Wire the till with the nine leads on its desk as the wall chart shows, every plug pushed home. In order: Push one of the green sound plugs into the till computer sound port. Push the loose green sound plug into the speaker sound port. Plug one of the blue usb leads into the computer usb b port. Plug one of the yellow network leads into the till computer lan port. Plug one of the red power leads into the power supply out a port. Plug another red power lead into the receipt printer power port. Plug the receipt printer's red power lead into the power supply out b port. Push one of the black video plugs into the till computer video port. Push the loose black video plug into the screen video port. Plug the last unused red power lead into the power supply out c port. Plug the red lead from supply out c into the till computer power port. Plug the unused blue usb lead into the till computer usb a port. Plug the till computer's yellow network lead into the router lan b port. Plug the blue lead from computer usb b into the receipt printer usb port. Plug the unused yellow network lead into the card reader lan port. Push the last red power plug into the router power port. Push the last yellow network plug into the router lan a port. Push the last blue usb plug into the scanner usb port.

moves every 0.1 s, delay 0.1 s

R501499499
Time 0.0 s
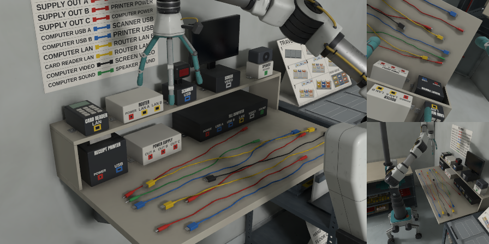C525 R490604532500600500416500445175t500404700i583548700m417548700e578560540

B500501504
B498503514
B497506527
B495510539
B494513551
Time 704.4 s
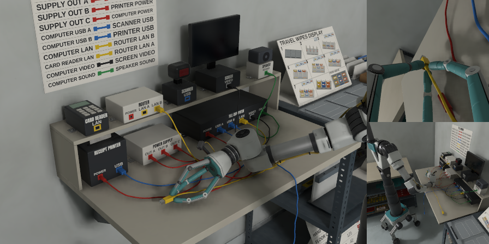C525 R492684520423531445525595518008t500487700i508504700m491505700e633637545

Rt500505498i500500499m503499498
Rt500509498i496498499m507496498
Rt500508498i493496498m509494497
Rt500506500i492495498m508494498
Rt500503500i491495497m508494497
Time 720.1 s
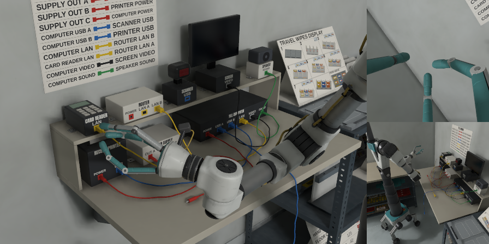C525 R453616481406480528496587548036t500457700i513508700m487508700e583643522

R494492472523473500500e503478544
R499496490517475498500e507470554
R504500509512476494500e512462562
R509502519508477492500e516457564
R511503504504475490500e513462551
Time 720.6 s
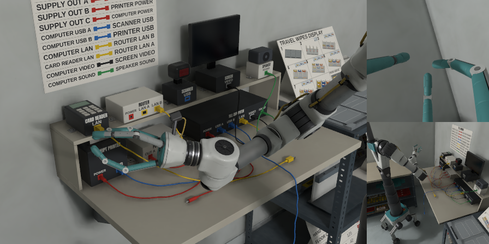C525 R451614474403482482475571565036t500457700i513508700m487508700e587629547

R513504482500472488500e507471533
R515508466499470485500e501479521
R518516465501472481500
R522524472503475477500e500483515
R526529481505478475500e502485513
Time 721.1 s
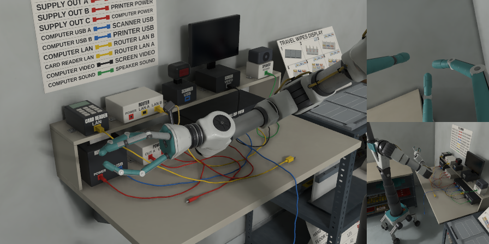C525 R459621461417503444467578553036t500457700i513508700m487508700e587618559

R527535493507482471500e504488511
R530538502509486469500e503487511
R530539513511490468500e502485511
R531541523513495468500e502485511
R531540533514499468500e502485511
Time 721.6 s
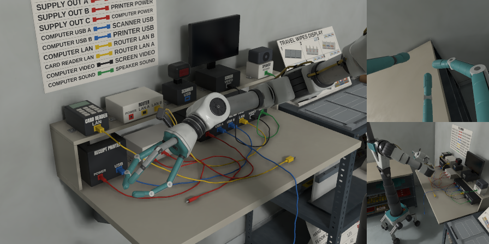C525 R472639462438540432490581557036t500457700i513508700m487508700e588613563

R530537542516503468500e501484511
R530533548516506469500e501484510
R529528553517509471500e501485510
R529523555517512473500e501486509
R529517556517513475500e501487508
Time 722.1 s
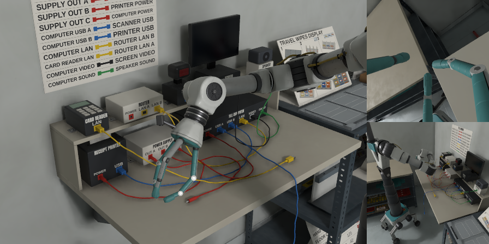C525 R486657483461577449529563572036t500457700i513508700m487508700e589607567

R528511555517515477500e501487507
R527507553516515479500e501488506
R525503549516515482500e500490505
R523500545514514484500e501491505
R521497540513513487500e501492504
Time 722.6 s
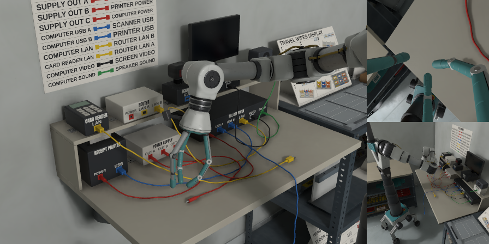C525 R500663509481595476562531573036t500457700i513508700m487508700e590602570

R519496535512512489500e501493504
R516495529510511491500e501494503
R513495522508509493500e501495503
R510495516506507494500e500496502
R507497510504504496500
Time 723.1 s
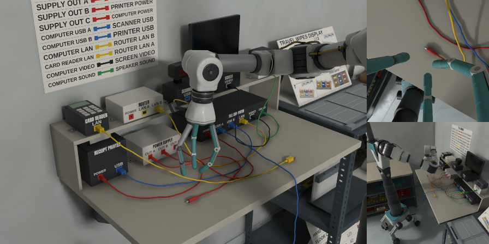C525 R508662525493600494577509563036t500457700i513508700m487508700e591598572

hold
hold
R501499499501500500500
hold
hold
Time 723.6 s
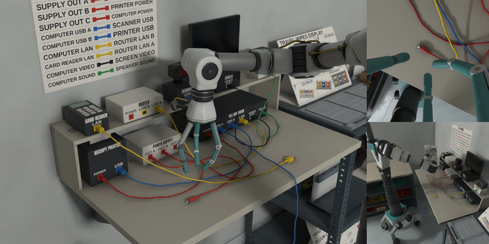C525 R509662527495600496578506562036t500457700i513508700m487508700e590598572

R500514499
R499530499500501500500
R499543499
R499544499
R500540498
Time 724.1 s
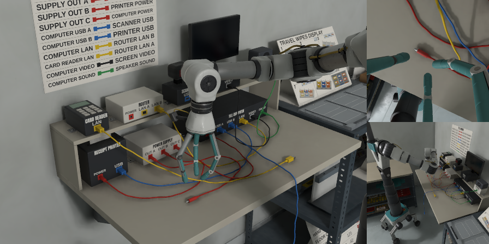C525 R509675527495600496579506561036t500457700i513508700m487508700e591602570

R500531498
R500519498
hold
hold
hold
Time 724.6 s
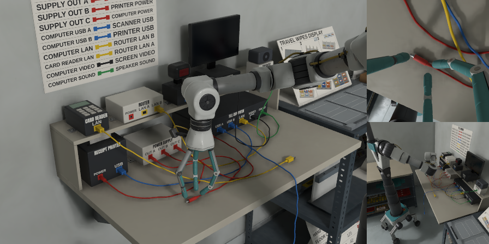C525 R508683527495600496579506561036t500457700i513508700m487508700e592606569

hold
R502503499
R503507499
R503509499
R502508499501500500500
R501506499
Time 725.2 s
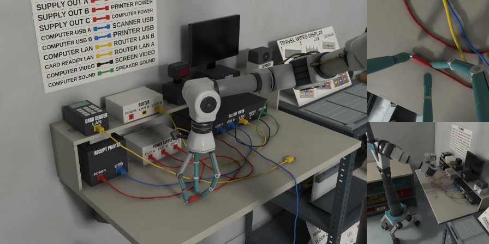C525 R509685527495600496579506561036t500457700i513508700m487508700e592606569

R500505499
hold
Rt500501499
R501500499t500502499
Rt500503499
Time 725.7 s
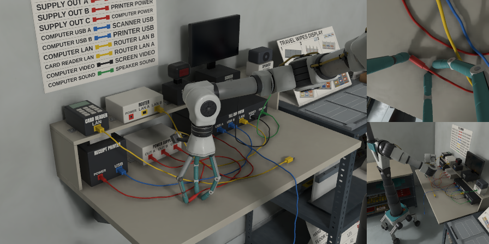C525 R509688527495600497579506561036t500457699i513508700m487508700e592607568

hold
Rt500501500
Rt500500501
Rt500499502
R501500499t500499502
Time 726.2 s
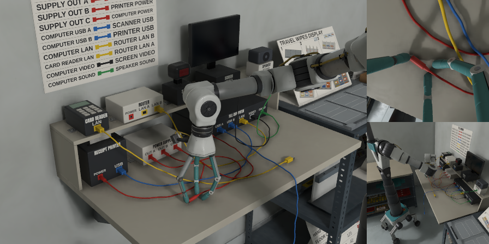C525 R509688527495600497579506561036t500458699i513508700m487508700e592607568

hold
hold
Rt500501499
Rt500502498i496497500m504498500
Rt500503497i494496500m506497500
Rt500503497i493496500m510494500
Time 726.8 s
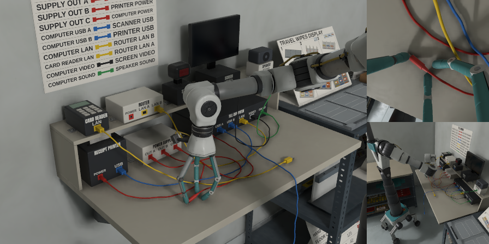C525 R509688527495600497579506561035t500457700i512508700m487507700e593607568

Ri492495499m512494499
Rt500499501m510495499
Rt500498502i493497499
Rt500498502i493499498m505500497
Ri492501497m502503496
